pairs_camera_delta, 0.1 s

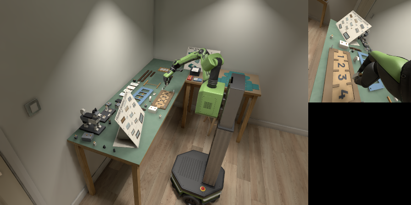R 129 -193 1917, -12 85 51, -82 20 -53, 5, tips 16 32 124, 16 58 126, 7 45 63, -10 43 56. Base. Camera 1072, 2 -82 -57

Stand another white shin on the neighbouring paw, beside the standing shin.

position x=+2 y=-1 z=-1 rotation rx=+0.0 ry=+0.0 rz=+0.1 grip=-5 thumb thumb_x=+2 thumb_y=+12 thumb_z=-4 index index_x=+2 index_y=-12 index_z=-3 middle middle_x=+0 middle_y=+0 middle_z=+0 ring ring_x=+0 ring_y=+0 ring_z=+0 | base forward=+12 left=+0 turn_left=+1.6
